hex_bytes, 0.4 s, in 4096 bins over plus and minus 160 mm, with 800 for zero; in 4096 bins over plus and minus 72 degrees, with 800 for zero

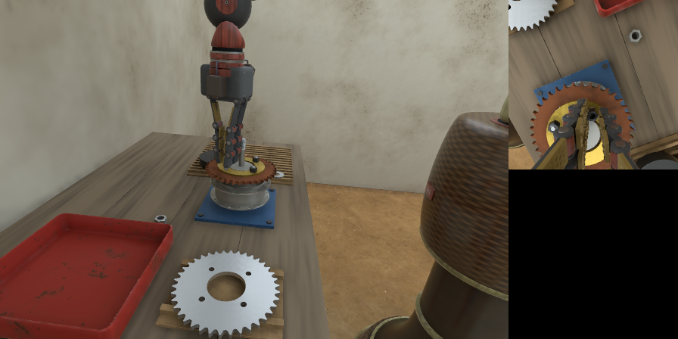R -47 220 571, 1 100 0, -90 1 43, 13. Camera 356, 2 40 92, 100 -6 0

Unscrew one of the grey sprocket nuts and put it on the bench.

7CB86557E7FD80181CEF3
